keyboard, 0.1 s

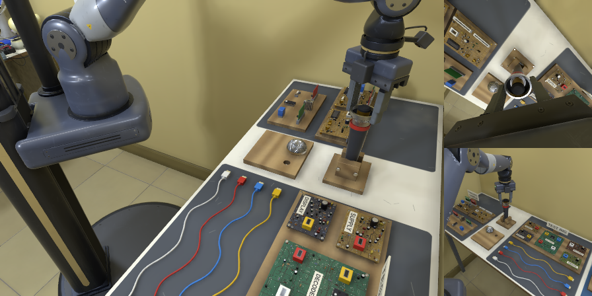R 275 336 538, 0 100 0, 46 0 -89, 52. Base. Camera 515, -4 61 79, 100 6 0

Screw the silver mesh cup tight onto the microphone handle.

> z17
